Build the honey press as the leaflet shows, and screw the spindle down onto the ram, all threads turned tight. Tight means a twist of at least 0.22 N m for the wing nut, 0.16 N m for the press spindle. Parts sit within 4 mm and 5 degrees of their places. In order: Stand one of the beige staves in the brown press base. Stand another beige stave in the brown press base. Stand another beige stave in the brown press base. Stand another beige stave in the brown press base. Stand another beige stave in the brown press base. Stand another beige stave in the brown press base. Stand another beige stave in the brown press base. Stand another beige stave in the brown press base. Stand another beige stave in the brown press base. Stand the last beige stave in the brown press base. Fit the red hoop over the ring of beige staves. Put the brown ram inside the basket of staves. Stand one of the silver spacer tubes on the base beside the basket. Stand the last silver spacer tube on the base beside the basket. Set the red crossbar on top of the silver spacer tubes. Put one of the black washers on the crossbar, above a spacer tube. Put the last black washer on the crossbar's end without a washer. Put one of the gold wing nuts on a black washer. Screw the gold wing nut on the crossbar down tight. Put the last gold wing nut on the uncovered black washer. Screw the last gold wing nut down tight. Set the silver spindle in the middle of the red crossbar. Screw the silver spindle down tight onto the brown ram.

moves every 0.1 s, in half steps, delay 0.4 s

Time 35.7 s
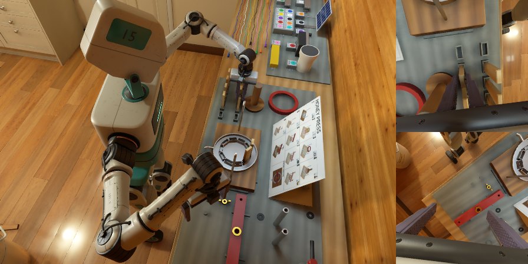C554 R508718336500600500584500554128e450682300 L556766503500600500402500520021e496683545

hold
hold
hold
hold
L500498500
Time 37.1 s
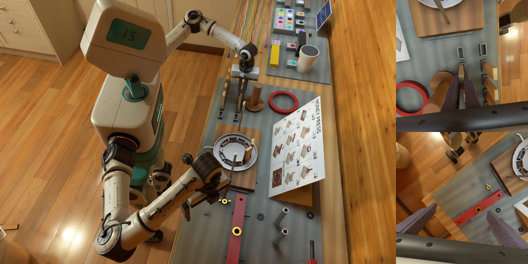C554 R508718336500600500584500554128e450682300 L557759502500600500402500520011e496680544

L509488395500466498500
L505492396500466498500
L501492395498468500500e521488421
L496492394498468500500
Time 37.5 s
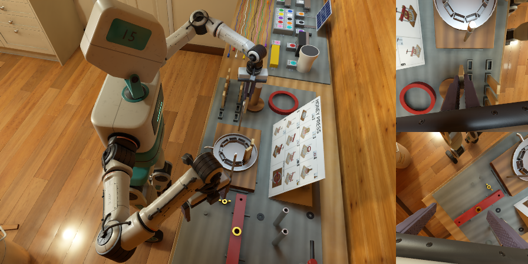C554 R508718336500600500584500554128e450682300 L562749487499600500400499506011e504674530

L493494395500468498500
L488498402500476498500
L489500414500486498500
L491506441
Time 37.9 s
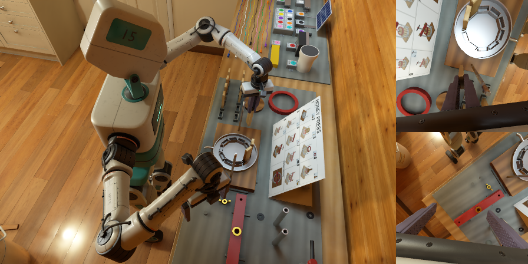C554 R508718336500600500584500554128e450682300 L564746463500600501402500480011e510671512

L494514466498498500500
L499518486
L499520496
hold
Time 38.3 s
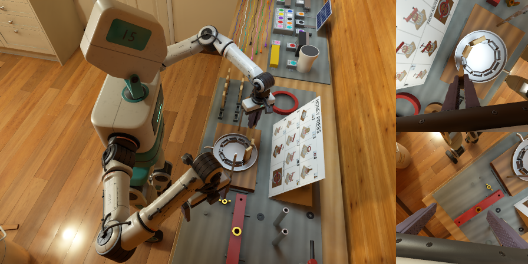C554 R508718336500600500584500554128e450682300 L562745439500600501408500460011e513671495

L500504502
L500500502
hold
L500502500
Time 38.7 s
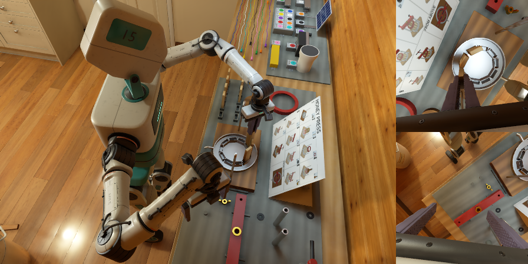C554 R508718336500600500584500554128e450682300 L561748434500600500409500459011e514673492

L502508500502500500500
L502516500
L502524500
L500528500500502500516
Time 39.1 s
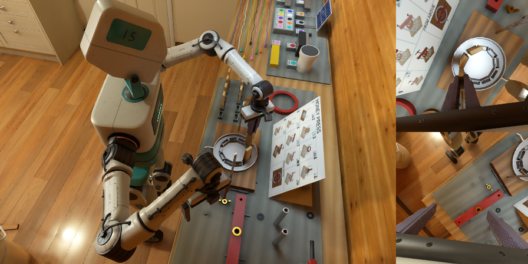C554 R508718336500600500584500554128e450682300 L561749434500600500409500459011e514673492

L500526500
L500520500500500500500
L500512500
hold
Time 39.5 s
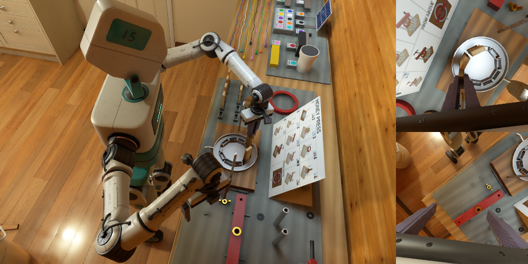C554 R508718336500600500584500554128e450682300 L561753434500600501409500459011e515675492

hold
hold
hold
hold
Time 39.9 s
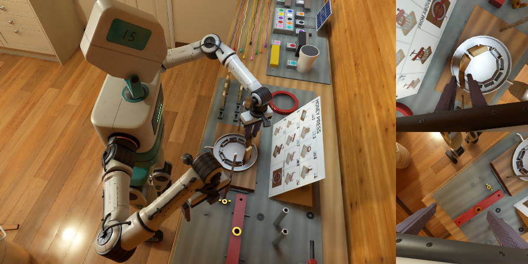C554 R508718336500600500584500554128e450682300 L562757434500600501409500459027e516677492

hold
L500486500e497488495
L500470500
L498458502
L492454508
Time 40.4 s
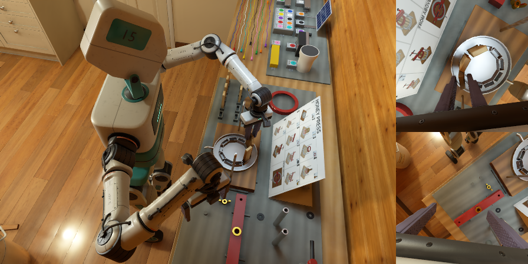C554 R508718336500600500584500554128e450682300 L561757434500600501409500460027e516677492

L470468523
L446492543
L433504565500504500500
L432506579500510502500
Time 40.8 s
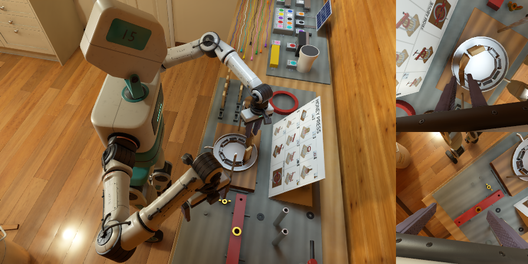C554 R508718336500600500584500554128e450682300 L561753434500600501409500460027e514674492

L437506586500518502500e464484594
L443506591500526502500e460492595
L452508597500530502500e457506600
L462508603500530502500e454516597
